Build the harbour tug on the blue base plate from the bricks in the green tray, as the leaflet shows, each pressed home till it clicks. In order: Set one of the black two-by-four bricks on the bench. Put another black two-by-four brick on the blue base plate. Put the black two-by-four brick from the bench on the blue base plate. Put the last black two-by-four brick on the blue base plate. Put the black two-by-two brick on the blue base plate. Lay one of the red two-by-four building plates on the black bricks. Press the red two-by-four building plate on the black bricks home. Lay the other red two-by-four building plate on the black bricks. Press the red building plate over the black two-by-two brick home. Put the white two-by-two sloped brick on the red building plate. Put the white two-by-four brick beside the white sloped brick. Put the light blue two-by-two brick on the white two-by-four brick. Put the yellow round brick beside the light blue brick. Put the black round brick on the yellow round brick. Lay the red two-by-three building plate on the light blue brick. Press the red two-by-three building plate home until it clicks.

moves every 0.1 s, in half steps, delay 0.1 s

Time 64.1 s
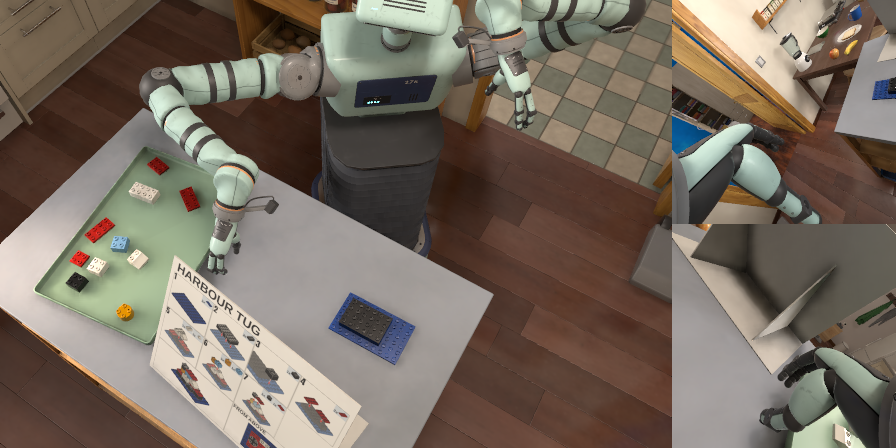C559 R442783396502600499452500412040t513513605i518565605m503566605e408737475 L583717443500600500448500586080t513510603i518411604m503410605e639693487

R405494529
R401494516
R400496502
R400498489
R399498484500498502500
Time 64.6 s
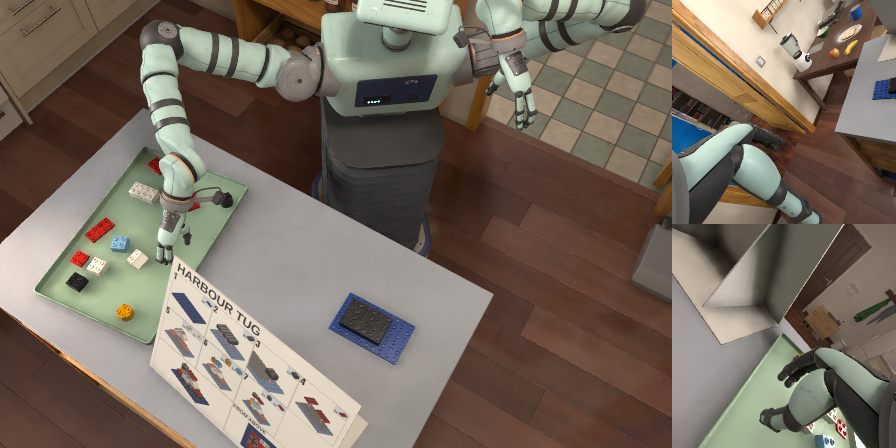C559 R414783400501600500452501412040t513513605i518565605m503566605e410719491 L583717443500600500448500586080t513510603i518411604m503410605e639693487

R399498482
R401496479
R403496479
R403498479
R405498481
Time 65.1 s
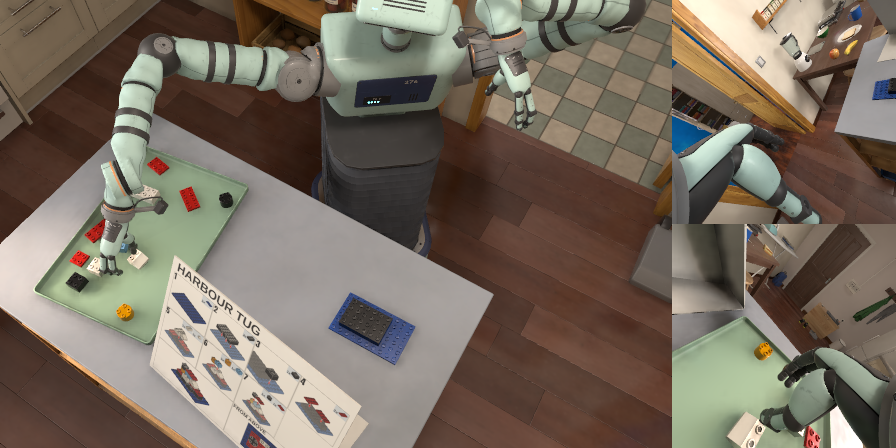C559 R386783394501600500453501412040t513513605i518565605m503566605e408725488 L583717443500600500448500586080t513510603i518411604m503410605e639693487

R409498480
R419500481
R432502484
R446508488
R461514492
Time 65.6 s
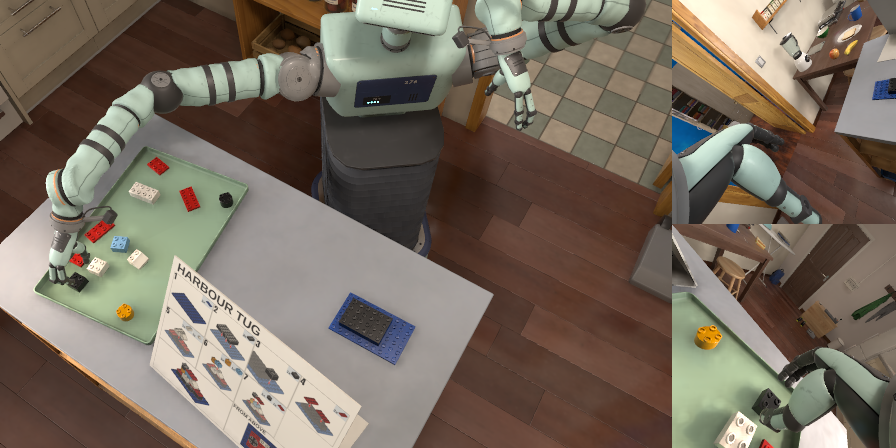C559 R363784388501600500453501412040t513513605i518565605m503566605e407739476 L583717443500600500448500586080t513510603i518411604m503410605e640693487

R477518497500498502500
R492516499
R500508500
hold
hold
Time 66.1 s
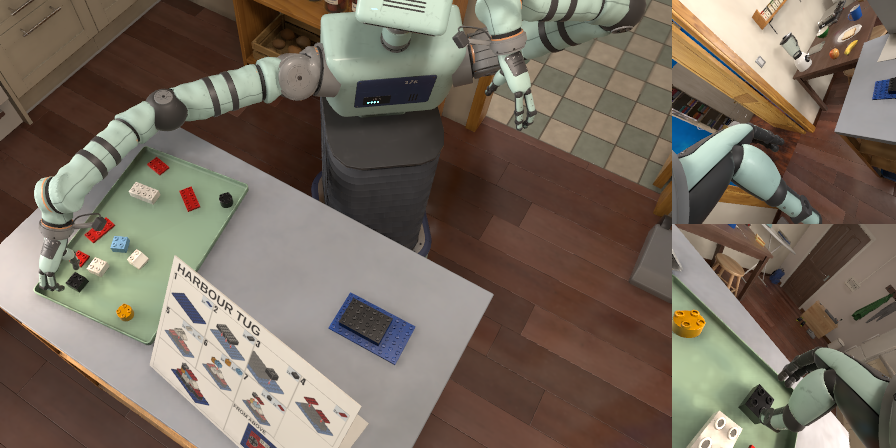C559 R358788387500600500454500411040t513513605i518565605m503566605e409746469 L583717443500600500448500586080t513510603i518411604m503410605e640693487

hold
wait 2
R504496502
R508496503
hold
hold
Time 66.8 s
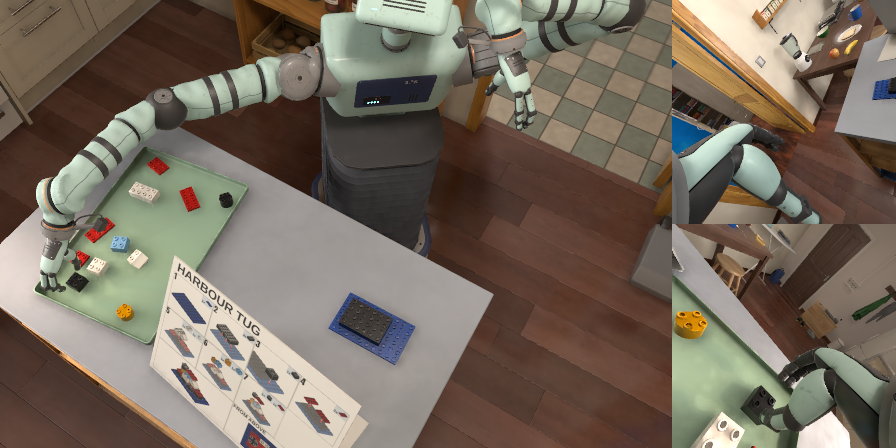C559 R359788387500600500454500411040t513513605i518565605m503566605e409746469 L583717443500600500448500586080t513510603i518411604m503410605e640693487

hold
R504506504500502500500
R505516505
R505520505498502502500
R505520505
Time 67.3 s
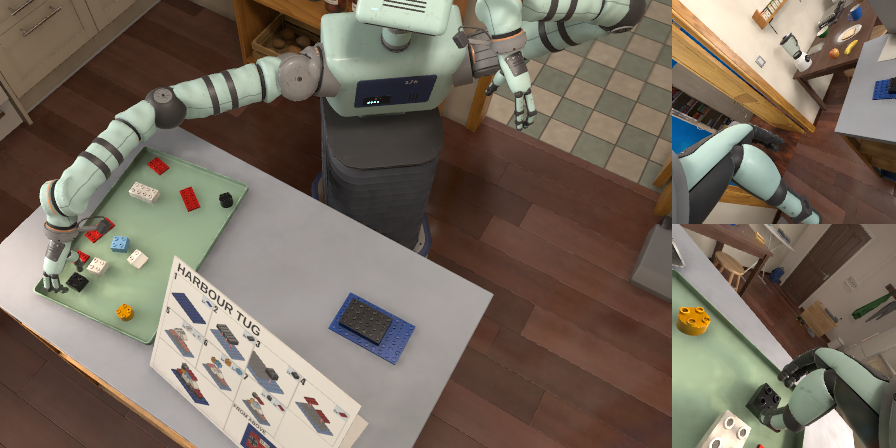C559 R359791387500600500453500412040t513513605i518565605m503566605e408746470 L583717443500600500448500586080t513510603i518411604m503410605e640693487

R504516504
R502510502
R502504502
hold
hold
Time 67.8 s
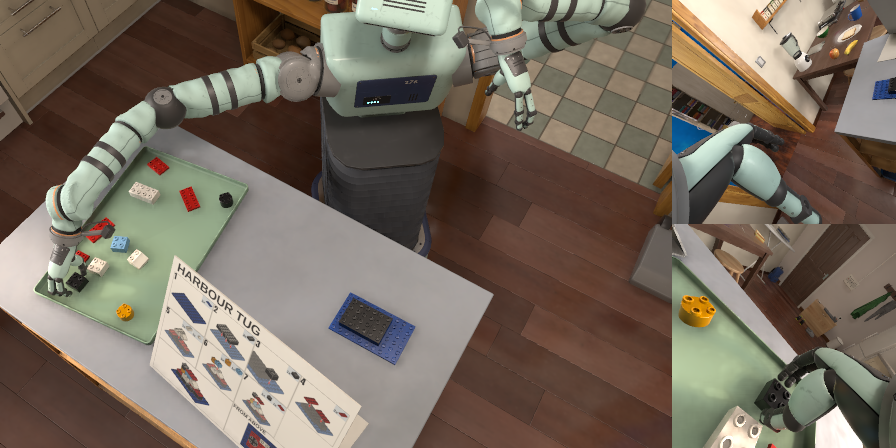C559 R359795387499600500453500412040t513513605i518565605m503566605e408747471 L583717443500600500448500586080t513510603i518411604m503410605e640693487

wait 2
Rt500504500i500498500m500498500
Rt500506500i500495500m500495500
hold
Rt500505500i500495500m500496500
Rt500504500i500495500m500496500
Rt500499500i501500500m500496500
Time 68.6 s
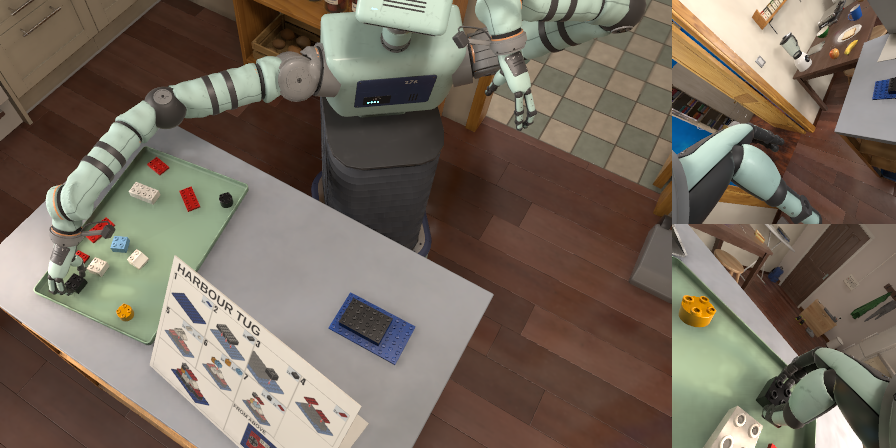C559 R359795387499600500453500412030t513518605i518560605m503561605e408747471 L583717443500600500448500586080t513510603i518411604m503410605e640693487

Rt500501500i500499500m500501500
Rt501507499i500497500m500500499
Rt501513497i499493498m500499499
Rt501515496i500491498m500496499
R502494504m500495499
R502486504t501513497i500490498m500494499
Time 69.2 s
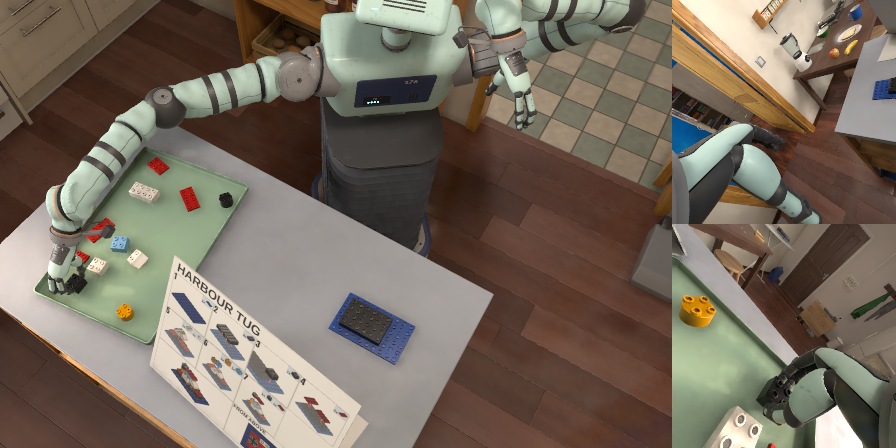C559 R359795387499600500453500412027t513520604i518560605m503561605e408747471 L583717443500600500448500586080t513510603i518411604m503410605e640693487

R502476504
R506464503
R515456506
R540450512
R564452517
